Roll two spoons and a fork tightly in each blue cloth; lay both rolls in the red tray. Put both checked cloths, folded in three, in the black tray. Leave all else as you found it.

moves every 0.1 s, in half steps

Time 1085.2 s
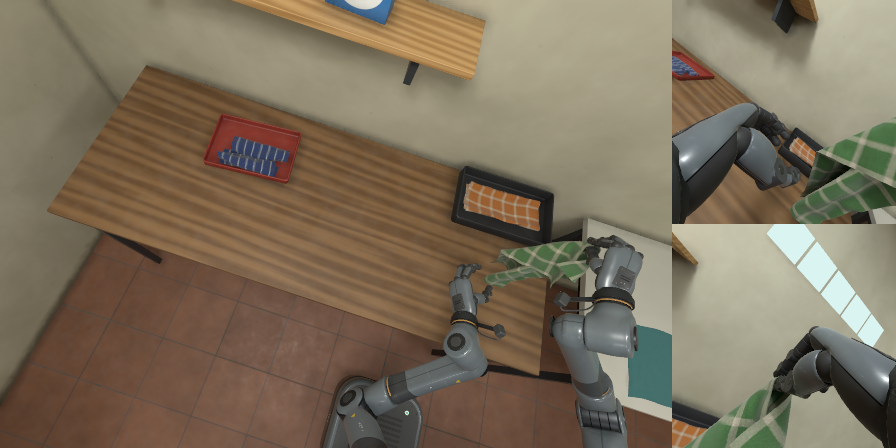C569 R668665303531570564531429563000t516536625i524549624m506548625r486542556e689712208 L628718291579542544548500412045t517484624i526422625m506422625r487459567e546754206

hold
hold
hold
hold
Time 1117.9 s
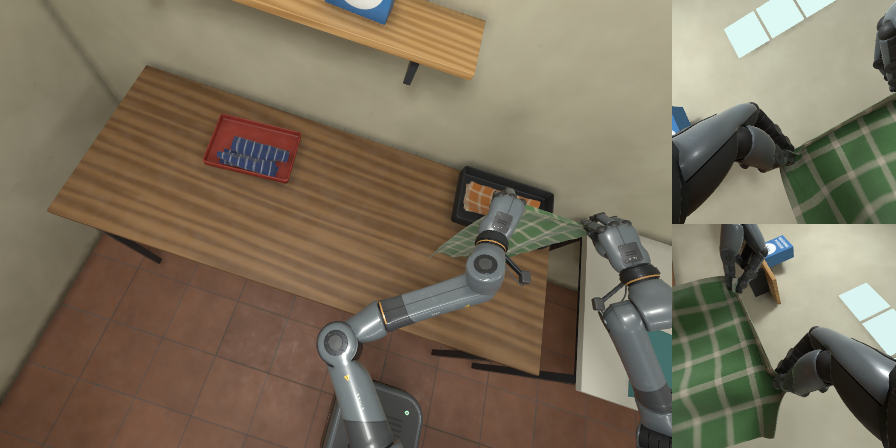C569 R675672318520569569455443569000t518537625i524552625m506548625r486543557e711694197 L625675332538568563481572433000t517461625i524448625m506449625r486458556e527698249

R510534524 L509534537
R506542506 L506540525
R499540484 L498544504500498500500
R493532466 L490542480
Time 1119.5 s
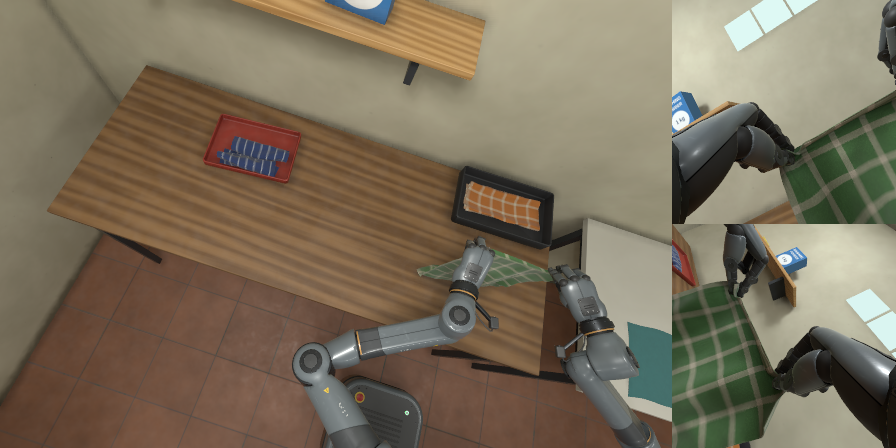C569 R667698291519569570456443569000t518538625i524553626m506548625r486543557e718714176 L618702308536568563481572433000t517461625i524448625m506449625r486458556e514714236

R495532461 L486536462
R493532462 L486536462500498500500
R492534460 L485534460
R492534460 L485534460e479512473
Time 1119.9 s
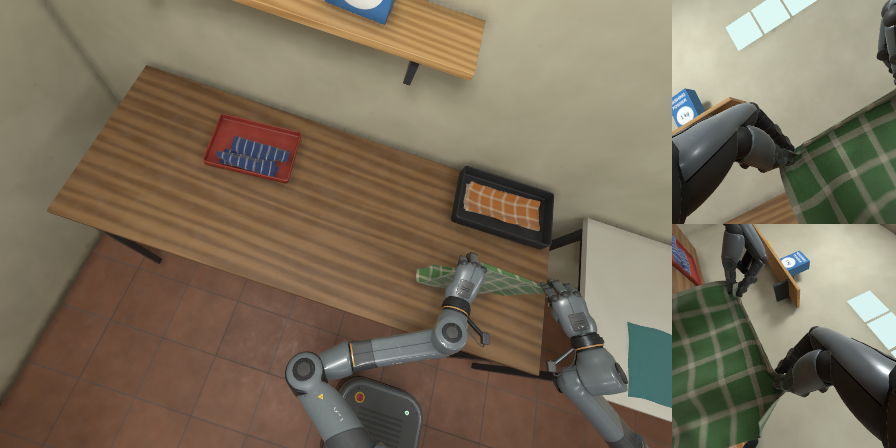C569 R665704284519569570456443569000t518538625i524553626m506548625r486543557e718719169 L616708300536568563481572433000t517461625i524448625m506449625r486458556e510719231

R492534460 L486534462e477510474
R492534460 L486536462
R493534462 L486536462
R493534462 L487534461
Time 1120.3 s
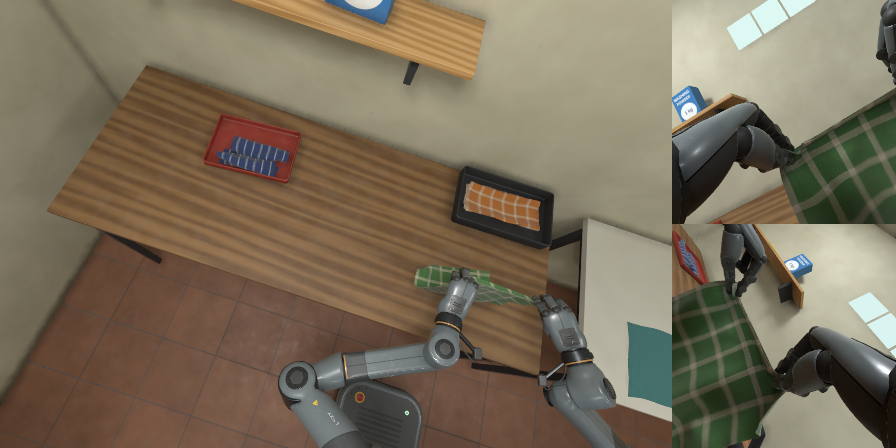C569 R663712275519569570456443569000t518538625i524553626m506548625r486543557e718723161 L613716291536568563481572433000t517461625i524448625m506449625r486458556e505721225

R492534460 L486534462
R492534460 L485534460
R492534460 L485534460e481508469
R492534460 L486536462e482506471
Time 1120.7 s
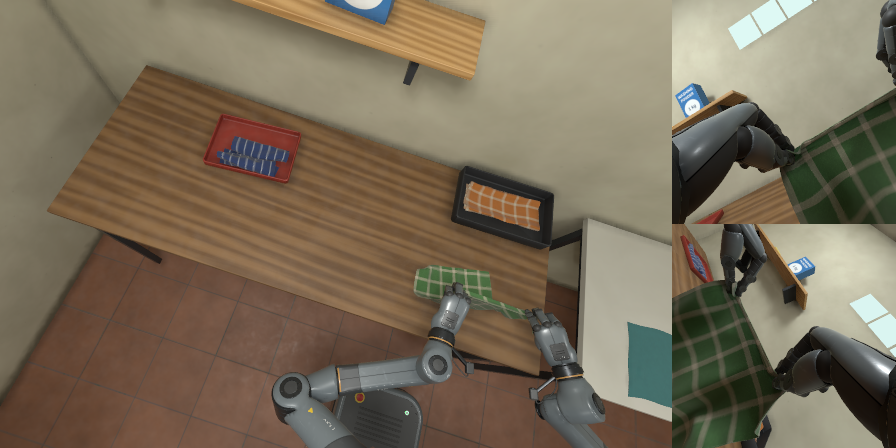C569 R660719266519569570456443569000t518538625i524553626m506548625r486543557e716728152 L611723282536568563481572433000t517461625i524448625m506449625r486458556e502724219

R493534462 L486534462e483508468
R493534462 L487534461e484508467
R494530464 L488530465
R495526470 L489526471
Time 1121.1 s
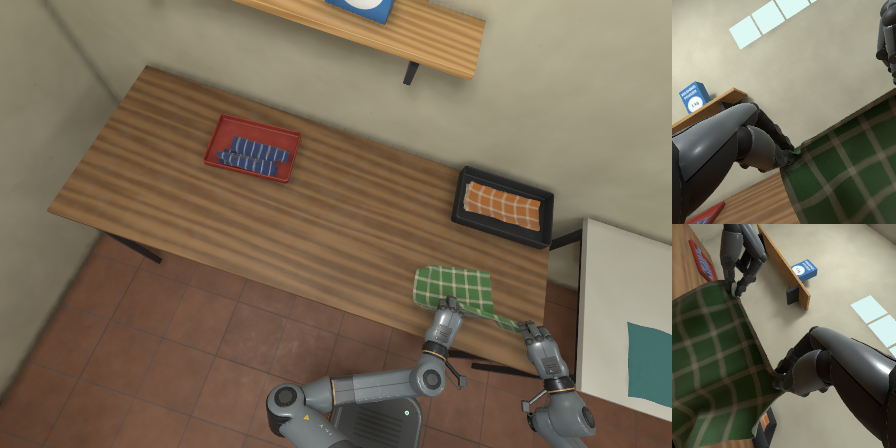C569 R658725259519569570456443569000t518538625i524553626m506548625r486543557e714731143 L609730274536568563480572433000t517461625i524448625m506449625r486458556e499726212

R497520480 L490520480
R499514487 L493514488
Re503496493
L496502498
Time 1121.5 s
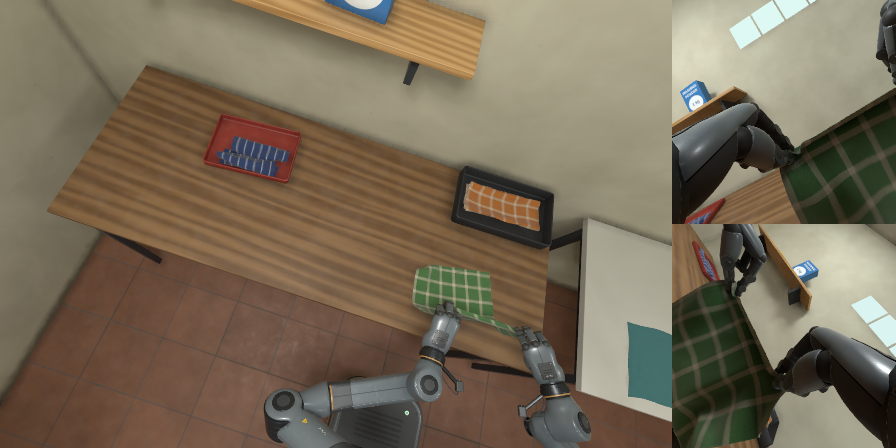C569 R657728256519569570456443569000t518538625i524553626m506548625r486543557e713732139 L608732272536568563480572433000t517461625i524448625m506449625r486458556e497726210

hold
hold
hold
hold
hold
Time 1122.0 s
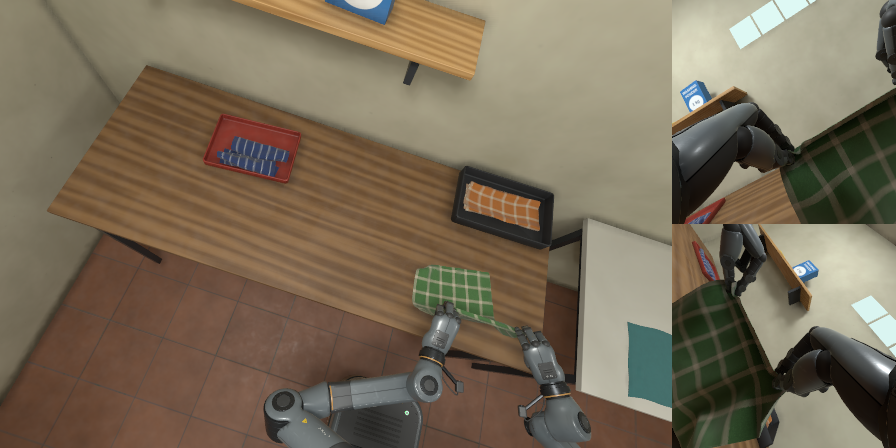C569 R657728256519569570456443569000t518538625i524553626m506548625r486543557e713732139 L608732272536569563480572433000t517461625i524448625m506449625r486458556e497726209

hold
hold
hold
R500506493502502499500 L496506498
R499514487506504501500 L493512493
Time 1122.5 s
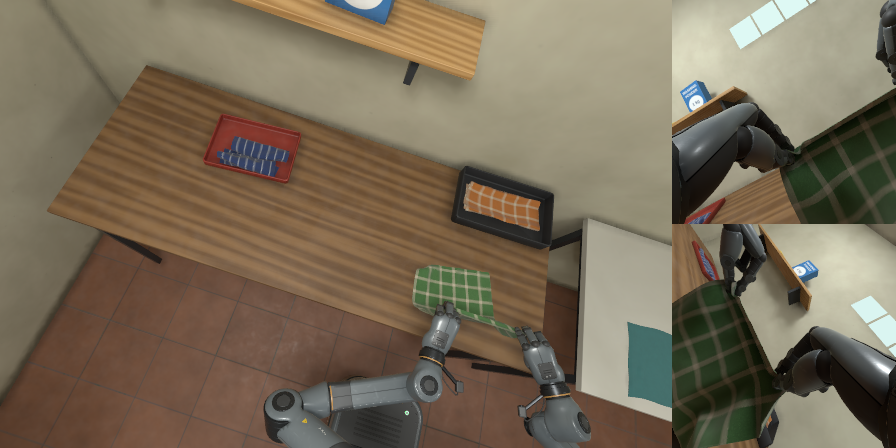C569 R657728256520569570456443569000t518538625i524553626m506548625r486543557e712733138 L608733272536569563480572433000t517461625i524448625m506449625r486458556e497727209

R494522478508506502500 L492518486
R492528472509506504500 L490522480
R493530469512506504500 L489526479
R493530469512508504500 L489526479
